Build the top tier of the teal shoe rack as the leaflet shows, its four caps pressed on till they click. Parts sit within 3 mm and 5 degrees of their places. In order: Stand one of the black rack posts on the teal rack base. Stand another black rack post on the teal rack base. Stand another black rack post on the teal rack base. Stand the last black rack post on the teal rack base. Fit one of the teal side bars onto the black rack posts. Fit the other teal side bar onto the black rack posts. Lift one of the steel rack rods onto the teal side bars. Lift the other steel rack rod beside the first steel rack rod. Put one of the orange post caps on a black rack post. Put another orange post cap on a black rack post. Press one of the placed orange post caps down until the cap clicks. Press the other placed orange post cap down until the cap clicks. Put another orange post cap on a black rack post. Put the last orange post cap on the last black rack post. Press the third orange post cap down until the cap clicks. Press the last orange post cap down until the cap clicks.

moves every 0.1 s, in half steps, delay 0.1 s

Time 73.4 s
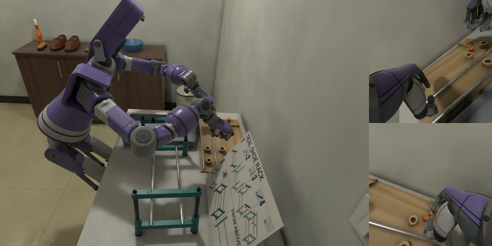C534 R551686484503599516599499489012t517528606i518566607m507543574r490540566e467650429 L541689544500600491401501510012t517472606i517434608m507457574r490460566e467650606

R488556501498482502500e489512493 L539536490494484501500
R492528501e494504495 L520518496496492502500
R498508500e500498498
R500500500
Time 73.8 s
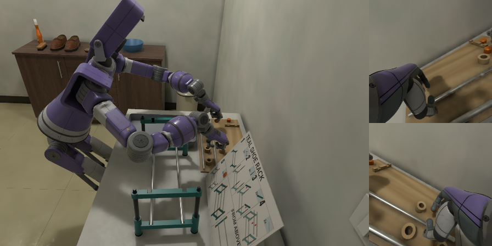C534 R548696484500599514600500500012t517528606i518566607m507543574r490540566e466652428 L548696542499599486400499500012t517472606i517434608m507457574r490460566e469652601

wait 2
L500500500
hold
R498500498
hold
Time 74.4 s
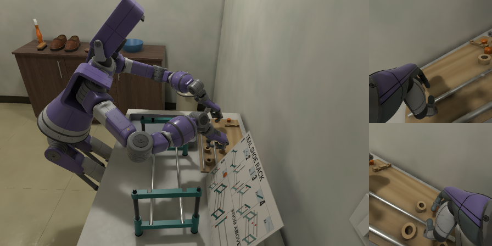C534 R548696484500599514600500500012t517528606i518566607m507543574r490540566e466652428 L548696542500599486400500500012t517472606i517434608m507457574r490460566e469652601

hold
hold
R500524500 L500526500
R500548500 L500550498e494516495
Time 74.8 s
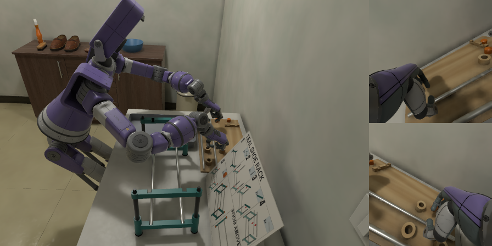C534 R548696483500599514600500500012t517528606i518566607m507543574r490540566e465652428 L548696542500599486400500500012t517472606i517434608m507457574r490460566e469652601

R500562500 L498562498
R500554500498500500500 L500552500
R500538500 L500538502
R500522500t500503500i500498500 L500522500t500498500i500503500
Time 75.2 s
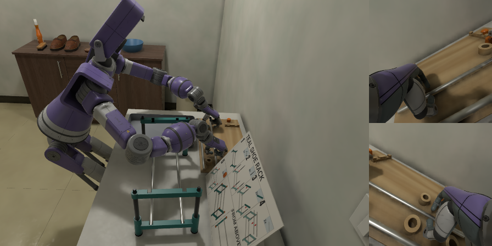C534 R548707483500599514600500500012t517528606i518566607m507543574r490540566e464656429 L548707542499599486400500500012t517472606i517434608m507457574r490460566e468656600

R500510500t500505500i500495500 L500510498t501495500i501505500
R500506500 L500506498
Ri500495500 L500502500i500505500
Ri500495500 Li500505500
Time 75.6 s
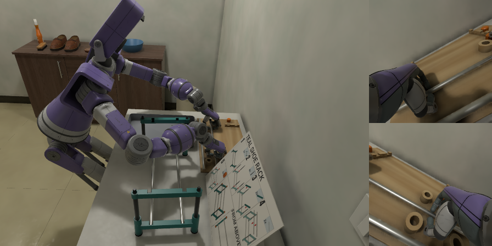C534 R548709484500599514600500500005t517533606i518561608m507543574r490540566e464657430 L548709542500599486400500501004t518467606i518439608m507457574r490460566e467657599

Rt500501500i500495500 Lt500499500
Rt500502500i500495500 Lt500498500i501505500
Ri500501500 Lt500501500i500501500
Rt500501499i500499499r500500499 Lt500499499i500502499m500500499
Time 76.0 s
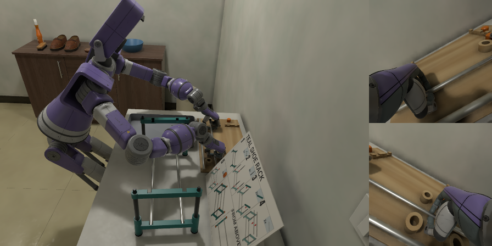C534 R548709484500599514600500500002t517534606i518558608m507543574r490540566e464657430 L548709542500599486400500500002t518467606i518442608m507457574r490460566e467657599

R500498500t501503498i501496498m500500497r500500497 L500498500t500497498i500503498m500500497r500500497
R500476500i501495498 L500476500
R502448500t501504498i501495498m500500497r500500497 L500448500500498498500t500496498i501504498m500500497r500500497
R504420500502496496500m500500497r500500497 L496418500500496496500t500496499m500500497r500500497
R506402501503494494500m500500497r500500497e506460484 L492402499501494494500m500500497e510460519
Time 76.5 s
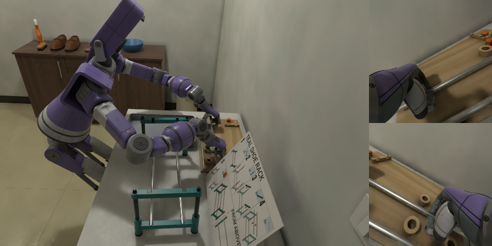C534 R548700484501599514600499501001t518534606i519556607m507543570r490540562e465654429 L548700542501599486400501499001t518466606i519443607m507457570r490460562e468654601

R506394501501492492500m500500497r500500497e508456485 L492392499501492492500i500505499m500500497r500500497e510454517
R508392501501492492500t500504498m500500497r500500497e509458489 L490390499503492492500m500500497r500499497e511454513
R508398501501490492500e509464493 L490394499503492492500e511456507
R510394501503490492500m500500497r500501497e511462495 L490392499503490492500t501495498i501505497m500500497r500499498e512454505
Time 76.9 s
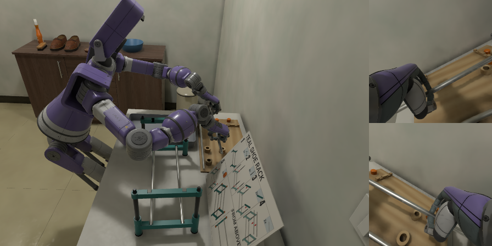C534 R550679484506599515600493507001t518534606i519557607m507544567r490540559e466646426 L546678542508599488400507494001t518466606i518444608m507457566r490459558e470645604

R508396501503490492500 L490394499501490492500e512454501
R510394501503492490500 L490392499501492492500e512452497
R508396501501492490500i501495498m500501498r500501499 L490394497503492492500i501504498m500499498r500499499e513448493
R510398497501490492500 L491398493503492492500e513448487
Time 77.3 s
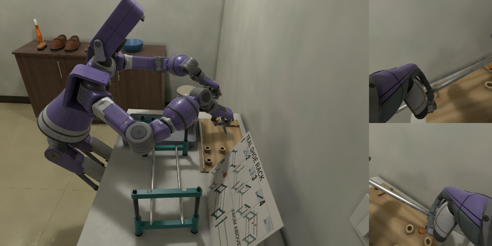C534 R552657484511598517598487512001t518534606i519557608m507544564r490542556e469638426 L545656542515598490402513487001t518466606i519444608m507456564r490458557e473635604

R514402481501488492500 L494402477503490490500e517450474
R518408464503488490500 L496408457501488488500e520446458
R520434440503490488500 L500434436503490490500e525454434
R523454426503490488500 L504456422503490490500
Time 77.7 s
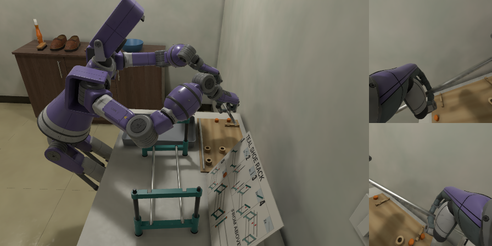C534 R555641479515597519596481519001t518534606i519556608m507545563r490542556e470633426 L544640536522597492404520481001t518466606i519444608m507456563r490458556e475627599

R521478430501492492500 L504478424503492492500
R518492445501494494500 L504490440501494494500
R509500471 L503500468
hold
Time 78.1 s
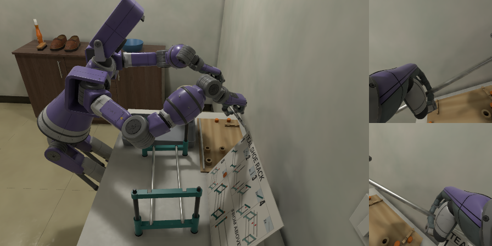C534 R559636466519596521594476524001t518534606i519556608m507545563r490542556e467631422 L545635522526596494406524476001t518466606i519444608m507456563r490458556e479622584

L500500500
hold
hold
hold
B497500495
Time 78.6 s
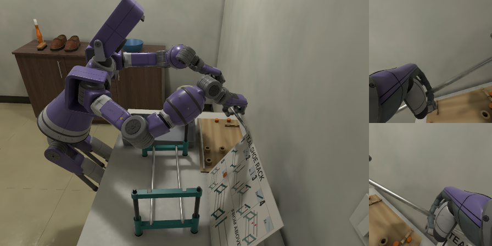C534 R559636466520596521594476524001t518534606i519556608m507545563r490542556e467631422 L545635522526596494406524476001t518466606i519444608m507456563r490458556e479622584

B487499482
B474499464
B462499448
B454499437
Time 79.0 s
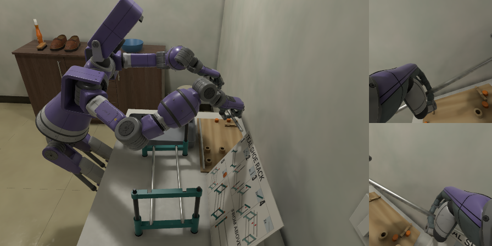C534 R553637457520596520595476520001t518534606i519556608m507545563r490542556e458631418 L541636514526596493405524481001t518466606i519444608m507456563r490458556e477622579

B452499433
B455499436
B463500448
B473500463
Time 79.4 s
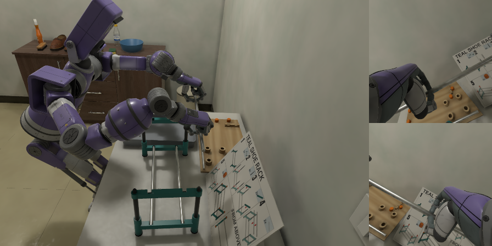C534 R514636423524596516597475500001t518534606i519556608m507545563r490542556e411631404 L514635482524596488403525500001t518466606i519444608m507456563r490458556e465622556

B487500482
hold
hold
hold
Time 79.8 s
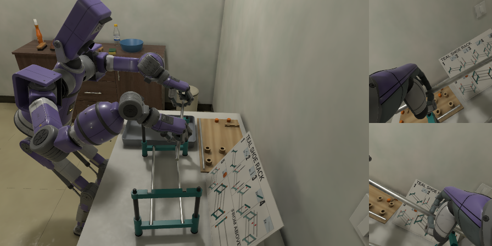C534 R504636417525596514597475495001t518534606i519556608m507545563r490542556e404631403 L507635475524596487403525505001t518466606i519444608m507456563r490458556e463622553

hold
hold
hold
hold
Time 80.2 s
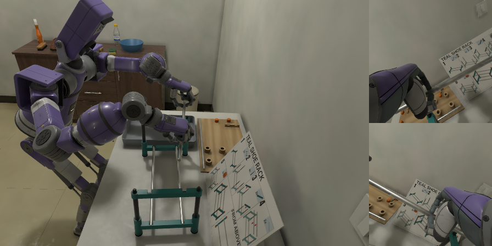C534 R505636417525596514597476496001t518534606i519556608m507545563r490542556e404631403 L508635476524596487403524505001t518466606i519444608m507456563r490458556e463622554

R499500476500498498500 L493500475499498496500
R497502452499494494500 L484502452499494494500
R498518439500492490500 L478518441500492490500
R502538449500490488500 L480540449500490488500
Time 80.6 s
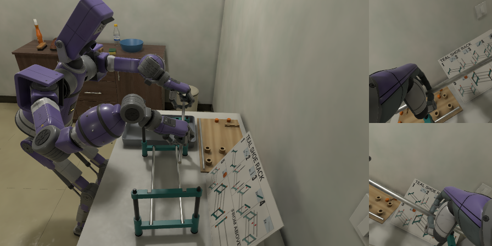C534 R505637411527595515596473498001t518534606i519556608m507545563r490542556e402632402 L506636470526596487404527502001t518466606i519444608m507456563r490458556e461622546

R506566468498490488500 L484570469500488488500
R508582488498490488500 L487586488498488488500e495544487
R508576500498492490500 L489580498498492490500
R507558503500492492500 L492562500498494492500
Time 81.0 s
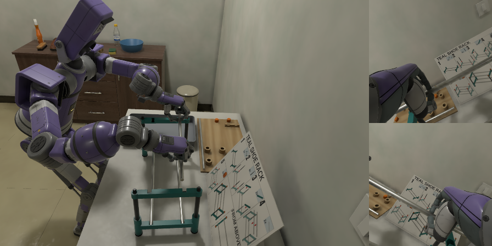C534 R506650406533593516594465505001t518534606i519556608m507545563r490542556e398639401 L503650464536593488407535495001t518466606i519444608m507456563r490458556e460631543

R502528502 L496532499
R500512500
hold
hold
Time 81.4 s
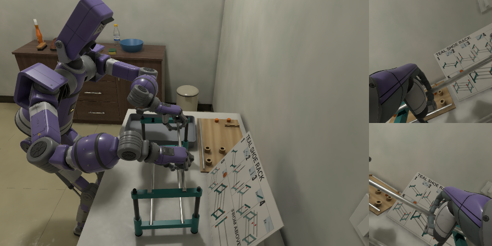C534 R507656406536592517592463508001t518534606i519556608m507545563r490542556e397641401 L502656464538592489408537493001t518466606i519444608m507456563r490458556e460633543

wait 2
R500500502
hold
R502500502
hold
R500500502
hold
R498502502 L500502500
R498506502 L500506500
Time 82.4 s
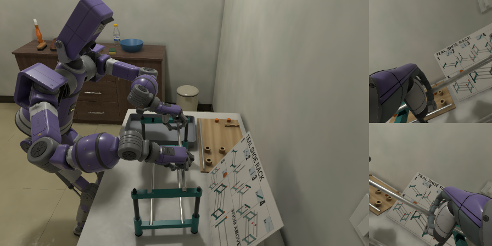C534 R507656406536592517593463508001t517534606i519556608m507545563r490542556e397642401 L502656464538592489408537493001t518466606i519444608m507456563r490458556e460633543

R500508502 L502510500
R500508500t501504499r500501500 L500510500
R500508500 L500508500
R500506500498502500500 L500506498
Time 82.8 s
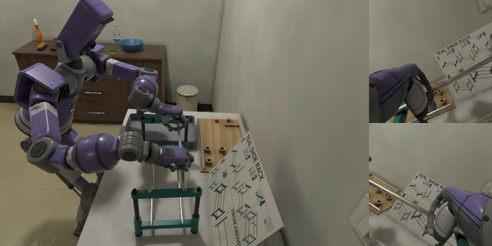C534 R507657406535592517593463508001t518534606i519556608m507545563r490542556e397642401 L503657464538592489408537493001t518466606i519444608m507456563r490458556e460634543

R500506500 L500508500
R500508500 L500508500
R498510502 L500508500
R500510500 L500510498
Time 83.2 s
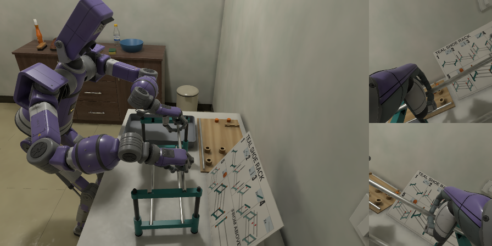C534 R507658406535592516593463507001t518534607i519556608m507545563r490543556e397643401 L502658464538592489408537493001t518466606i519444608m507456563r490458556e459635543

R500510500 L500510498
R500510500 L500510500
R500508502 L500508500
hold
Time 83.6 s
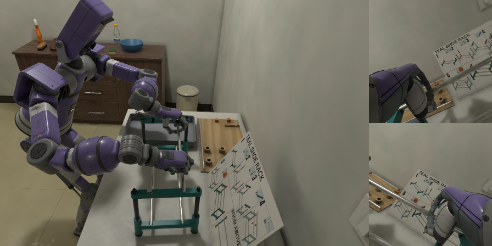C534 R507661406535592516593463507001t518534607i519556608m507545563r490543556e396643401 L502661464538592489408537493001t518466606i519444608m507456563r490458556e459636543

hold
hold
Rt501502499i500498499 Lt501498499i500502499
R500502500t500499500i500499500 Lt500501500i500501500
Ri500501500 L500502500i500499500
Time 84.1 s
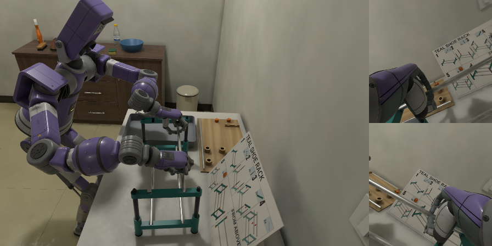C534 R507661406535592516593463507002t518534607i519556608m507545563r490543556e396643401 L502661464538592489408537493001t518466606i519443608m507456563r490458556e459636543

Rt500498500i500502500 Lt500502500i500498500
Rt500498500i500502500 Lt500502500i500498500
R500502500t500497500i500503500 Lt500503500i500497499
Rt500492501i499509499m500499504r500498504 Lt499508501i499491500m500501504r500501504
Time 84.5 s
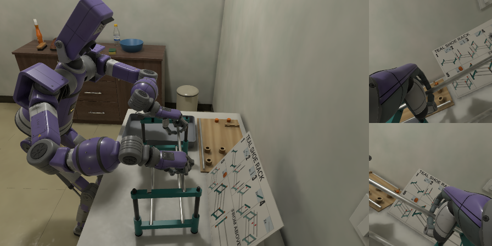C534 R507661406535592516593463507006t518531607i519559608m507545563r490543556e396644401 L502661464538592489407537493006t518469606i519441608m507456563r490458556e459637543

Rt500494501m500500506r500499505 L500500500t500506501i499491500m500501506r500501505
Rt500497500i499506500m500500506r500499505 Lt500503500i499494500m499499507r500501505
Rm500500506r500499505 Lm499500506r500501505
Rm500499505r500499505 Lm500500505r500501505
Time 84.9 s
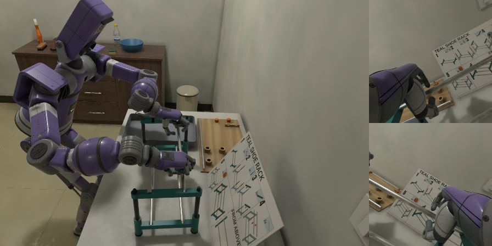C534 R507661406535592516593463507015t518525607i518567608m507544569r490542561e396644401 L502661464538592489408537493015t518474607i517432608m506456569r490459562e459637543

R500498500r500499504 L500498500
R500494500m499500502 L500486500m500500502
R500490500 L500466500
R500486500 L505450517502500500500t500498499i500501499e508466511
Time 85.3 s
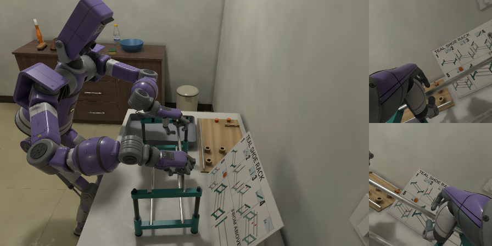C534 R507661406535592516593463507015t518526607i518568608m506543574r490540566e396643401 L502659464538592489407537493015t518474607i517432608m506457574r490460566e459636543

R500484500 L515444546504502501500t500496499i501504499m500500498r500500498
R500482500 L525446575507502503500t500499500i500501500m500500501r499500500
R500478502 L531454594509500504500t500498500i500502500m500500499r500500499
R498476500 L535466603511500504500t500501501i500499501m500500501r500500501e512480583
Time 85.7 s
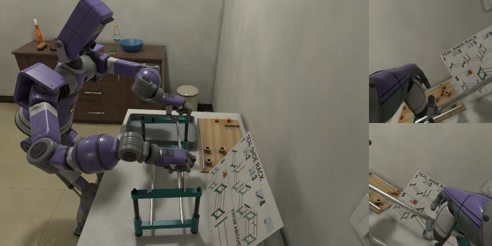C534 R507657406535592516593463507015t518526607i518568608m506543574r490540566e397642401 L507647477537593492407536495011t518472606i518434607m506457574r490460565e462629554

R494476501 L536480609511500504500m500500501e508482592
R486478503 L536502609511502502500
R478480504e477486488 L532528602513502504500
R473484505 L531556596513502504500
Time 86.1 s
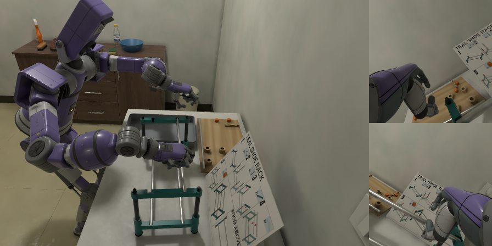C534 R505652407535592516593463507015t518526607i518568608m506543574r490540566e396641401 L513646497535594498406535498012t518472607i518434608m506457574r490460566e463627568

R469486506 L527576584511500504500
R469492508 L525590577511500504500
R473492505 L524592571511500502500e481534559
R476494505 L524590569511502502500e480528555
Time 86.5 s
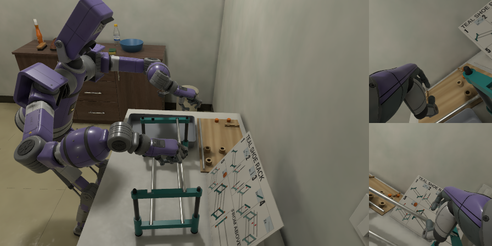C534 R499650408536592516593463507015t518526607i518568608m506543574r490540566e390638398 L518662514533594506405532502012t518472607i518434608m506457574r490460566e461634583

R482494504 L522588569509502502500e479528549
R486494503 L518576562509500502500
R488496502 L516560548507500503500
L509536527504500501500
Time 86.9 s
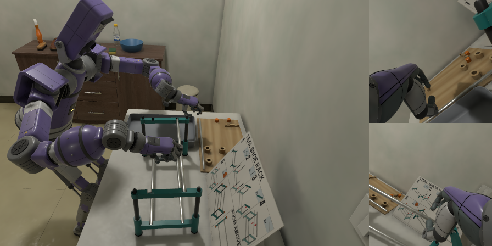C534 R495649409536592516593463507015t518526607i518568608m506543574r490540566e386637396 L523680529531594512405530504012t518472607i518434608m506457574r490460566e456641595

R496500501 L504516511
hold
R500500500
hold
L500512498
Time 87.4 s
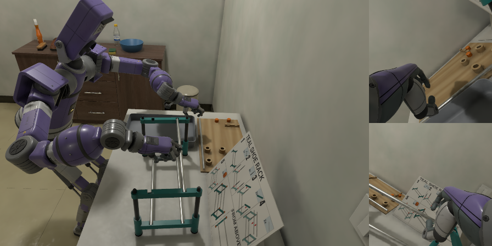C534 R495649409535592516593463507015t518526607i518568608m506543574r490540566e385637396 L523682530531594513405530505012t518472607i518434608m506457574r490460566e455642596

L500534500
L500558500
L500570502e493528495
L498566500e495524493
